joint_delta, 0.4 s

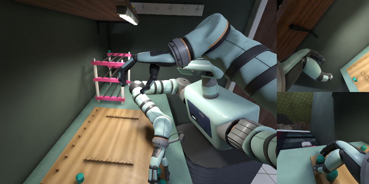R joints 115 25 -83 109 57 -57 126, 434 222 31, -20 52 -83, 86 50 10, 39, tips 12 13 105, 17 65 106, 3 65 106. L joints 149 84 -71 111 114 -97 84, 539 172 386, 42 -7 -91, -89 16 -42, 40, tips 13 -11 105, 17 -64 105, 4 -65 106. Torso joints 73. Base. Camera 592 475 512, -19 -88 -42, -98 19 4

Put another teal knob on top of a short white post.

R500500500500500499500490t501507500i501497501m500497501 L500500500500500500500501t500501500i500499501m500500500 B500500500
